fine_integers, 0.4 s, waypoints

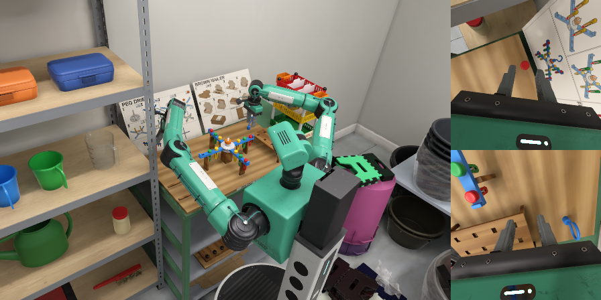R 575 -397 148, 0 1 -100, 97 -25 0, 38. L 804 60 122, 30 35 -89, 78 -63 2, 34. Base. Camera -418 921 1166, 53 -60 -60, -71 -70 7
57535,-39666,14811,-24783,-19283,-103,3822,80405,5954,12232,-25981,-12489,-6375,3433,0,0,0

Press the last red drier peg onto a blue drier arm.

66266,-49792,13341,-23947,-20387,-91,3822,80390,6010,12203,-25975,-12509,-6344,3433,2,-6,3
